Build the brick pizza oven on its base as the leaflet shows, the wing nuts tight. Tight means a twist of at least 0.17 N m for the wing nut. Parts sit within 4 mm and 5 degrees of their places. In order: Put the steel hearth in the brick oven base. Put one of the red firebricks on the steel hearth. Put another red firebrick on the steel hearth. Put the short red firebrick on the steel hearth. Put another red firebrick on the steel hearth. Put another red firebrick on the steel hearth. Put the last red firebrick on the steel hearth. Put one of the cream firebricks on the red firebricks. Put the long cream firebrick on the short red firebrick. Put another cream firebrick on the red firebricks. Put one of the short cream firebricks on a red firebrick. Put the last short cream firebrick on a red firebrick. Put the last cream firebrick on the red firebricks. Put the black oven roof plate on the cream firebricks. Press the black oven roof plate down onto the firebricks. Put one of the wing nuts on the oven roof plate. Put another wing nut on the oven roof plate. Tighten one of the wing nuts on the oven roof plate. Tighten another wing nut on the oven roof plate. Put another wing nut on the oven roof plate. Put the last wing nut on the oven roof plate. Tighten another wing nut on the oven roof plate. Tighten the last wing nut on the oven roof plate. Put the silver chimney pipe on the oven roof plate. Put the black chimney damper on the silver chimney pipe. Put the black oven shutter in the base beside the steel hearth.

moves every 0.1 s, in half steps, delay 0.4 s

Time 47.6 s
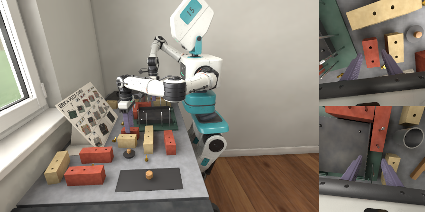C522 R486606546500600500498500600059e498511615 L455618456500600500488500401059e512548408

L500500500500500500460
L500500500500500500460
L500500500500500500460
L500500500500500500460
L500500500500500500490
L500500500500500500490
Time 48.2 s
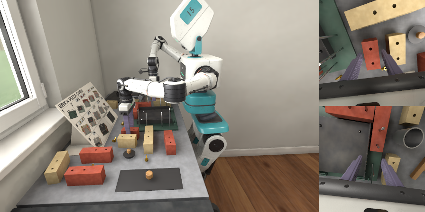C522 R486606546500600500498500600059e498511615 L455620456500600500488500401059e512549407

L500500500500500500490
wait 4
L498488503500502500500
L493472507500508500500
L482448519500520500500
L471428531500532500500
L458416546500544503500e458462546
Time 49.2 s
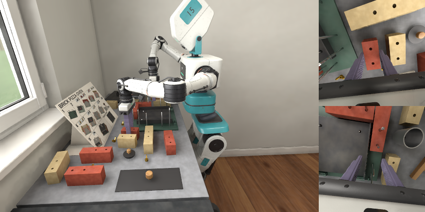C522 R486606546500600500498500600059e498511615 L455620456500600500488500401044e512549408

L451410556500556503500e451460559
L452412561499562502500e454458565
L459420564499564502500
L482438568499568502500
L505458569502570501500
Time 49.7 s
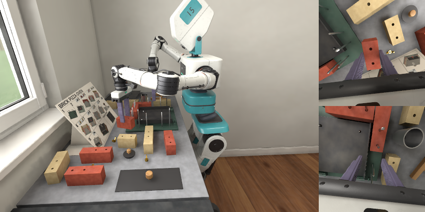C522 R486606546500600500498500600059e498511615 L447603464500600500460500409044e506543414

L529478570502572501500
L546492569500570500500e493494517
L549504562500562500500e494498513
L541508549500550500500e495500511
L527510531500532500500
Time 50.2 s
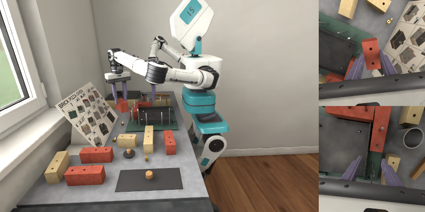C522 R486606546500600500498500600059e498511615 L442586483500600500413500451044e495535431

R500500500 L513508516501516498500
L504504508501506498500
hold
hold
hold
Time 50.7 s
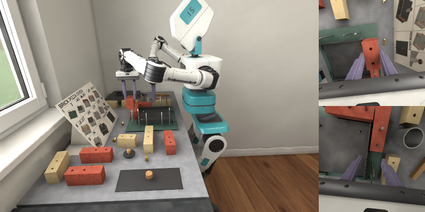C522 R486606546500600500498500600059e498511615 L453588496499600500400499496044e494535434

L501498498
L503502500
L502504501
L500506500
L500506500
L500506500
L500506500
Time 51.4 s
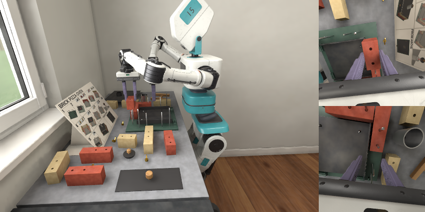C522 R486606546500600500498500600059e498511615 L453589496500600500400500498044e493536434

L500506500
L500504500
L502504501
L502504501
hold
